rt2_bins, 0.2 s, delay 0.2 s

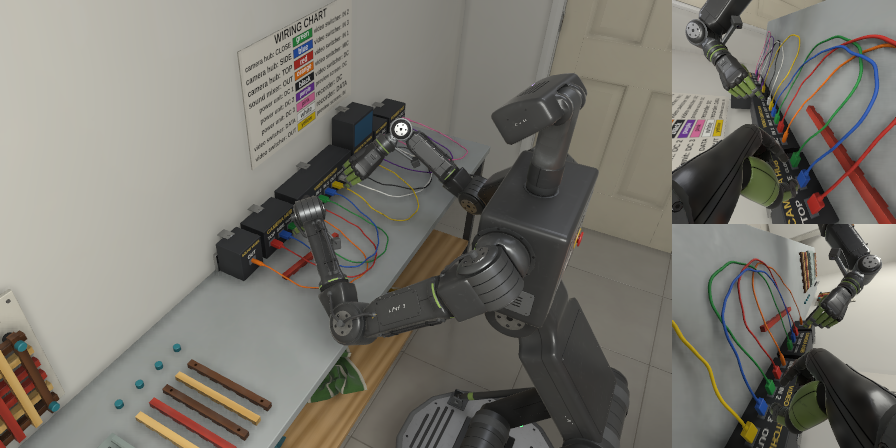R 600 -239 949, 65 0 -76, -3 100 -3, 15, tips 15 26 124, 16 68 125, 6 43 74, -10 40 66, -21 39 60. L 609 18 945, 63 -2 -78, 4 100 1, 15, tips 15 -25 124, 15 -68 126, 6 -43 74, -10 -40 66, -21 -39 60. Base. Camera -106 1000 1911, 41 -67 -62, -86 -51 -1

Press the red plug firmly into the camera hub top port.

0 128 128 128 128 128 128 216 128 128 128 128 128 128 128 128 128 128 128 128 128 128 128 142 140 118 126 123 132 215 128 128 128 128 128 128 128 128 128 128 128 128 128 128 128 128 128 128
